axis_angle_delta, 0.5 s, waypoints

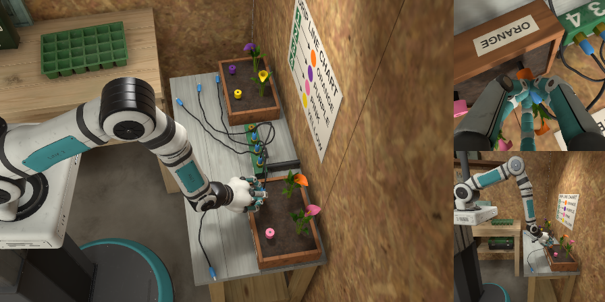R 649 141 118, 66 34 -67, 58 34 74, 12, tips 0 -9 144, 9 -1 144, 13 10 147, -13 10 147, -9 -2 144. Base. Camera 573 -483 1342, -1 54 -84, 100 0 -2

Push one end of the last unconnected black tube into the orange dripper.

rotation: 0.84 0.53 -0.04 1.3; gripper: 3.1; thumb: 0.0 -1.6 0.3; index: 1.5 -0.6 0.3; middle: 0.2 0.9 0.0; ring: -0.3 0.9 0.0; little: -1.4 -0.6 0.3
base: 0.1 0.0 0.0
